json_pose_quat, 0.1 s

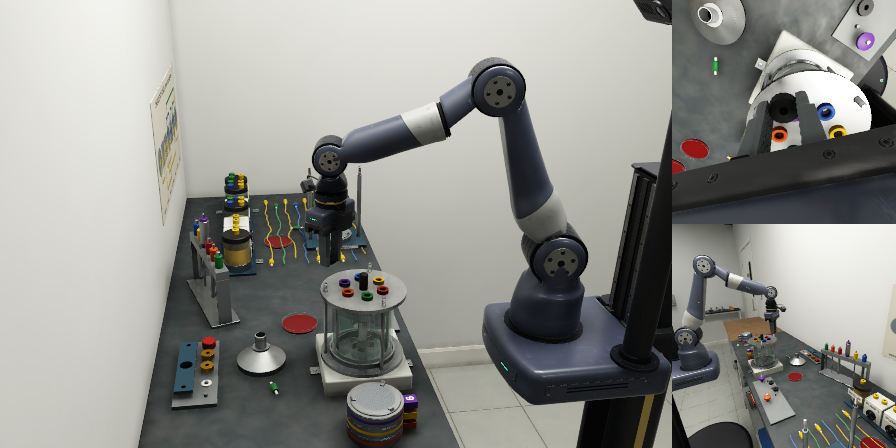R 509 -92 1106, 0 -1 -100, -70 -71 1, 26. Base. Camera 674 1135 1713, -13 -91 -39, -99 14 0
{"arm": {"position": [0.509, -0.092, 1.106], "rotation": [0.003, 0.925, -0.379, 0.001], "gripper": 0.026}, "base": [0.000, 0.000, 0.000]}

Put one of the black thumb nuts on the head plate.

{"arm": {"position": [0.524, -0.055, 1.110], "rotation": [0.003, 0.976, -0.217, 0.001], "gripper": 0.020}}
